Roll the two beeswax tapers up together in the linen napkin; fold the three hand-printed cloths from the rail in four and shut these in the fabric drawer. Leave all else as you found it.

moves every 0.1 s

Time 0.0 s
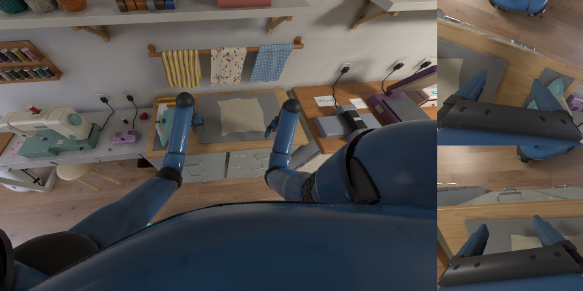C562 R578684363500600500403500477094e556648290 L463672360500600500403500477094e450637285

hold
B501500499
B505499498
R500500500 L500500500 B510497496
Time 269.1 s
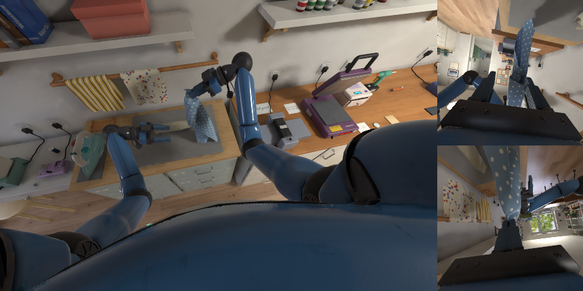C562 R467612367414550488514500401002e532633314 L437654348591534521477501597060e422646266

hold
hold
hold
hold
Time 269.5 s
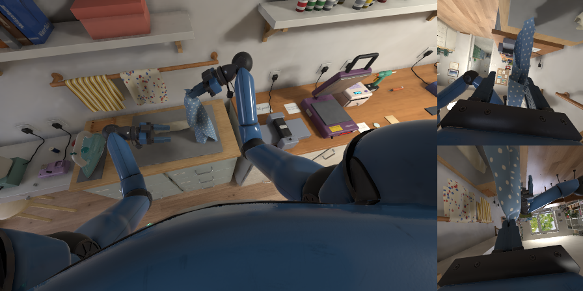C562 R467612367414550488514500401002e532633314 L437654348591534521477501597060e422646266

hold
hold
hold
hold
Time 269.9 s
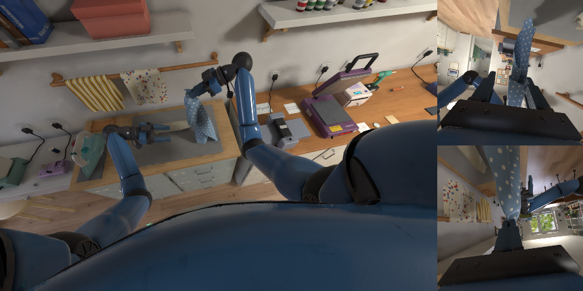C562 R467612367414550488514500401002e532633314 L437654348591534521477501597060e422646266

R487497496 L489505495502499503488
R473495492500501500500 L477510490504499506500
R461494488500502499500 L467514486506499508500
R453493486500502499500 L460517483508498510500
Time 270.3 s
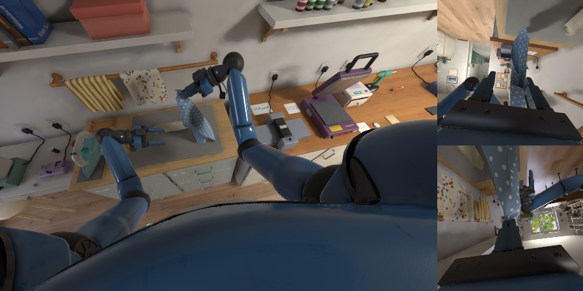C562 R456610364414550489513500401002e526632313 L428658344588540525476493597054e420646263

R450493485500502499500 L457519482508498512500
R452495486500502499500 L458520483509498513500
R458496487500502500500 L461519484509498513500
R464496489500502500500 L464518486509497513500
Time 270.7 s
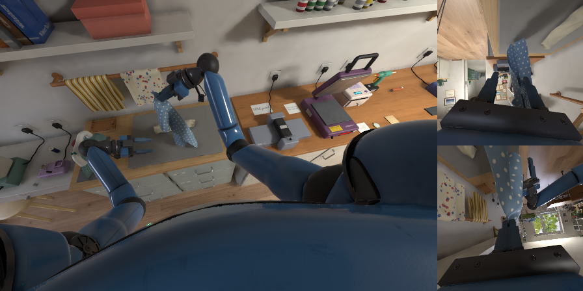C562 R438608359415552491510500401002e516630311 L412666337580550533475477594048e418648258

R470498491500503499500 L468516489509497514500
R476499493501503499500 L472515491509498514500
R485499495501502499500 L477513493508498513500
R492500498500502499500 L481512495506497513500
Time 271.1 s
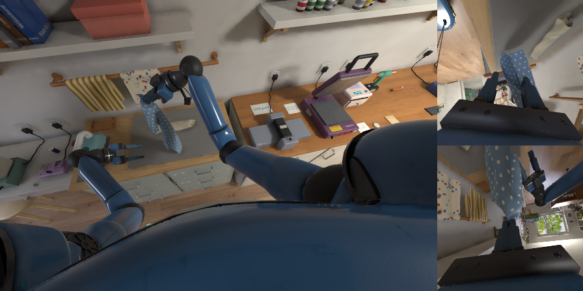C562 R425607355415553495506500400002e509629309 L397673332567560544478460589048e417649253

R498502500 L484512497501495514500
R502506501500500499500 L486513497496493514500
R505510501500500498500 L488512497494493514500
R507513501500500498500 L489511497493493515500
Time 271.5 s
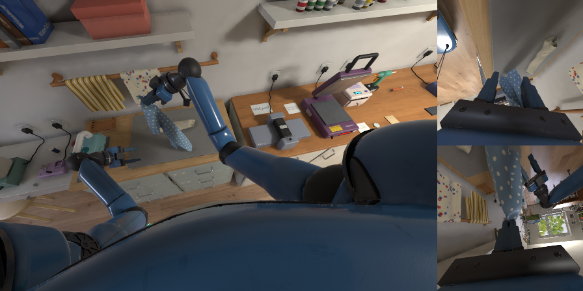C562 R424610355416555496505500400002e510629308 L390680331547574547481456588048e421651250

R508516501 L489509498493493515500
R508518501500500498500 L490508498494493514500
R508518502500500498500 L492507498494493513500
R510520502500500498500 L495505498494493512500
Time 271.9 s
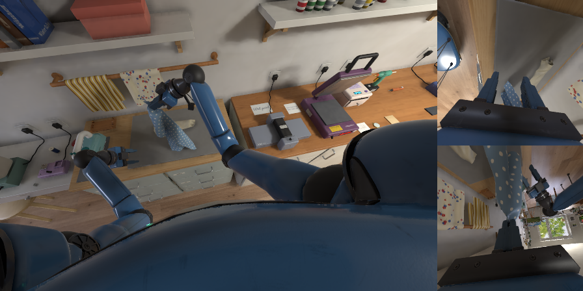C562 R428618356418557496505500400002e513633306 L385684330524587543480461590048e425652249

R513522502500500497500 L498504499495496509500
R516523503500500495500 L500503500496498505500
R520526505500500495500 L501501501497499503500
R524528506501500495500 L501501502497499503500
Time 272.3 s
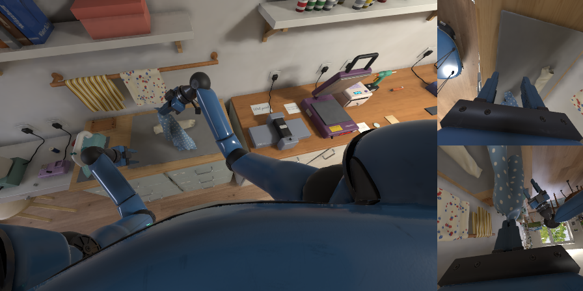C562 R435629357421561496505500400002e517636303 L385685330514591538479465591048e427652249

R527531506501500495500 L502502502497499503500
R530532506500500495500 L503501503498499503500
R533533507500500495500 L504501503497498503500
R534534508500500495500 L505501503497498503500
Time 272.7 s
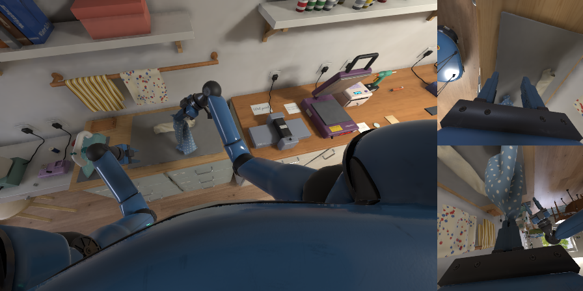C562 R448643361426567496505500400002e524641300 L386686331508594534479468592048e428652250

R533534508500500495500 L505501503497499503500
R533534507500500495500 L505501503497499503500
R533533507500500495500 L505501504497499503500
R532531507501500494500 L506502504497499502500
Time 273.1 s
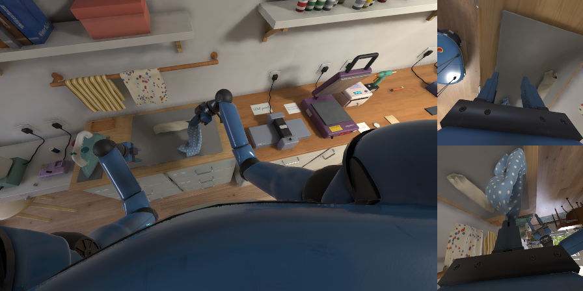C562 R463658364431572496505500400002e531644297 L388686332503595530479471593048e429652251

R530530507501500494500 L507502504497499502500
R530530507500500495500 L509501504497500501500
R530529507500500495500 L511501504497500501500
R530528507500500494500 L512502505497499501500
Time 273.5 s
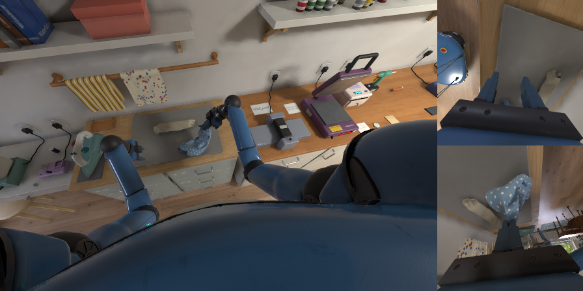C562 R477672367437578496506500400002e535646295 L392687334501597525479475595048e430652253

R530528506500501494500 L514502506497500501500
R530528506501501495500 L516501506497500501500
R531528507501500495500 L518501506497499501500
R531528507500500495500 L519501507497500501500
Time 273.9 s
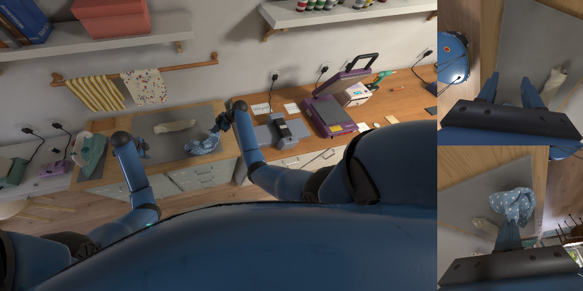C562 R490685370443582497505500400002e539646294 L399688337499598521478480595048e431651255

R531527507500500494500 L520501508497500501500
R531527507501500494500 L521501508497499501500
R528524507501500495500 L519502507497500501500
R525520506500500496500 L517502506497500501500
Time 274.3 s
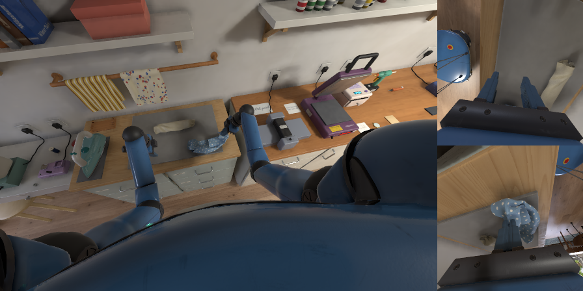C562 R504697373450586497505500400002e542646295 L408689341497599516478484596048e433651257

R519515504500500497500 L513500504
R512511502501500497500 L509500503499500500500
R506505501 L505500501
hold
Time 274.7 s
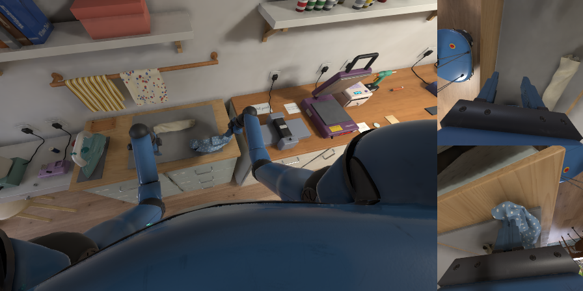C562 R510702375453588498505500400002e543646296 L412689342497599514478486597048e434650259

hold
L500500500
L502500501500500500490
R500500500499500501500 L511500504
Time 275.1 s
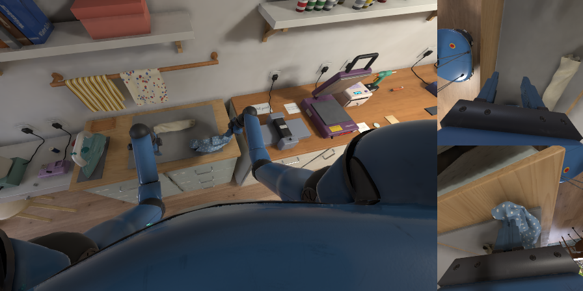C562 R510702375453588498505501400002e544646296 L413689342497599514478486597048e434650259

L521499507499501500500
R500499500500500502500 L531499510
R500499500500500503500 L539500513498501499500
R501500500500500503500 L544500515498502499500
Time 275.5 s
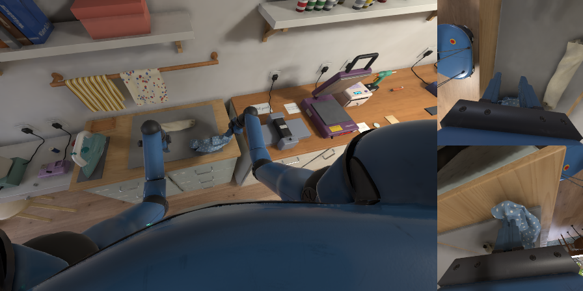C562 R510702375451587497505500400002e544646297 L423689346497599512479487597038e438649263

R501500500500500502500 L546499515498502500500
R500499500500500502500 L546499515498502500500
R500499500500500503500 L545499515498502499500
R500500500500501503500 L544500515498502499500
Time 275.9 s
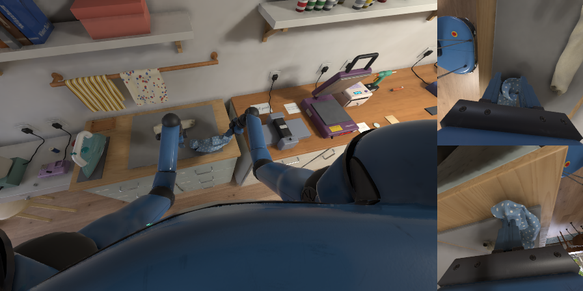C562 R510702375448585497505500400002e545646297 L444689353497600509482491598038e444646270

R500500500500501503500 L543500514498502499500
R500500499499500503500 L542500514
R500500499499499503500 L542500514499502499500
R500499500500500503500 L541501514498502499500
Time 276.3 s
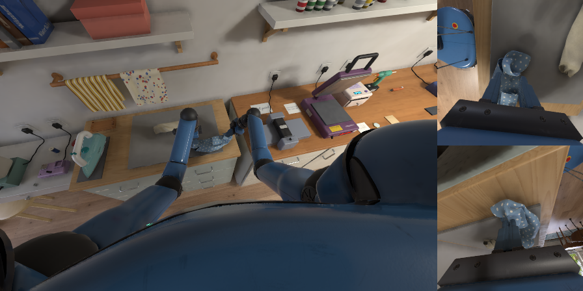C562 R510702375443582497505499400002e545645297 L465689360498600506485494599038e451641279

R500499500500500503500 L540503514498502499500
R500500500500500504500 L539512513498503499500
R500499500500500504500 L537521512498504499500
R500499500500500504500 L533524511498503499500
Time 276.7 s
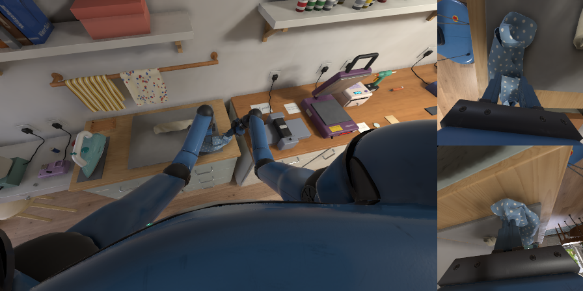C562 R510702375439579497505500400002e546645297 L483695366499600502490498599038e459633289

R500500500500500503500 L528524510499503499500
R500500500500500502500 L521519507499502499500
R500499499500500502500 L514513504499501500500
L506506502500501500500
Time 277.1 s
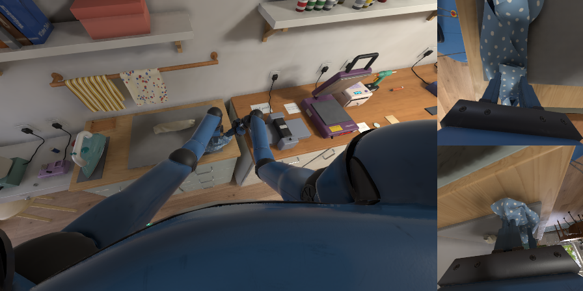C562 R510702375436576497505500400002e547645297 L493704369500600499492501600038e466621298

R500500499
L500500500
hold
hold
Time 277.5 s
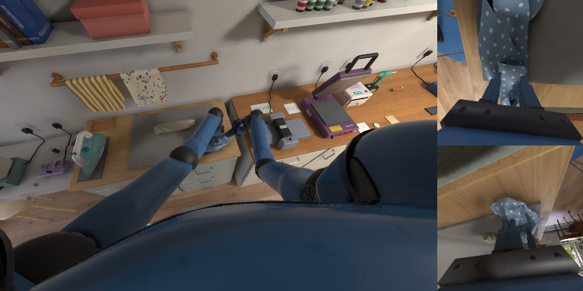C562 R510702375436576497505500400002e547645297 L493704370500600500493500600038e467621298

L500500500
L499501500500499500500
L499502501500498500500
L499503501500497500500
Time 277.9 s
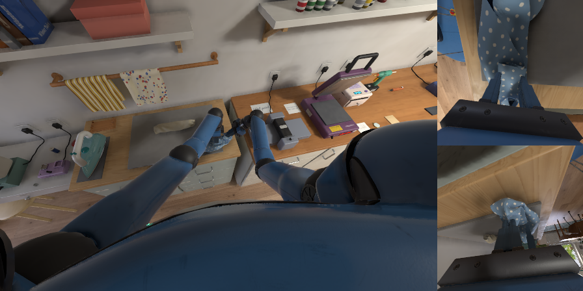C562 R510702375435576497505500400002e547645297 L493705370500600500492500600038e466620299

L499503501500497500500
L499504501501497500500
L500505501501497500500
L500506501500498500500
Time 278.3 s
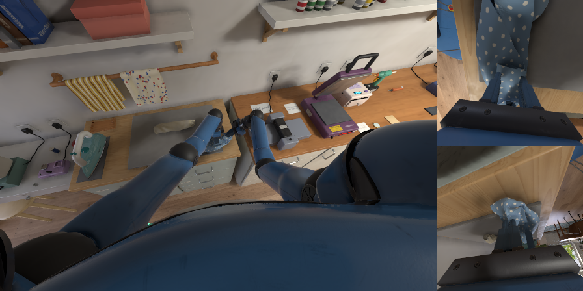C562 R510702375436576497505500400002e547645297 L493707370500600500487500599038e467618300

L500505501500498500500
L500505500
L500504499500499500500
L500502499
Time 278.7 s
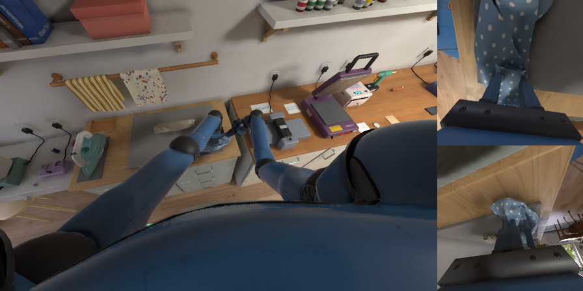C562 R510702375436576497505500400002e547645297 L493709370500600500484500599038e468613304

hold
Le501495503
hold
hold
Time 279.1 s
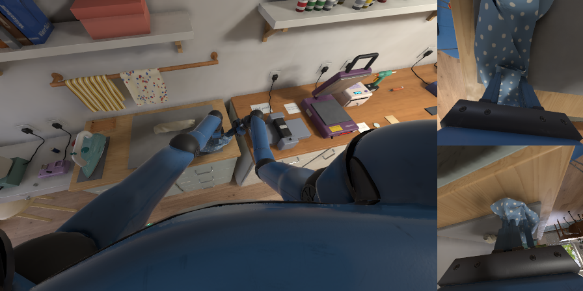C562 R510702375436576497505500400002e547645297 L493709370500600500484500599038e469611305

hold
R500499500 Le497512494
Le495524488
Re500508500 L499500499e495528488
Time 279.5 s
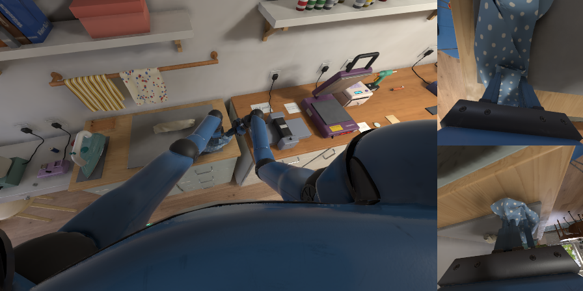C562 R510700375436576497505500400002e547645297 L493708370500600500484500599038e468615302

Re500511499 Le496527489
Re500514499 Le496526491
Re500515500 Le497525493
Re500514500 Le498522494
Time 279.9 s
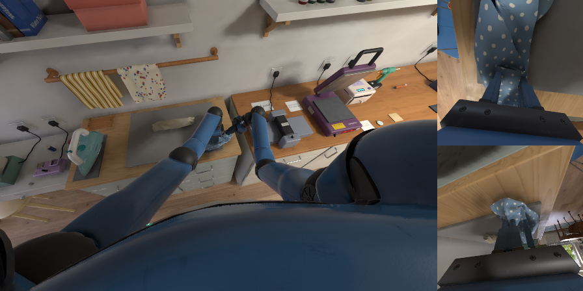C562 R510694375436576497505500400002e547645297 L492702370500600500484500599038e466621298

Re500512500 Le498518496
Re500510501 Le499513498
L500500500
R500500500
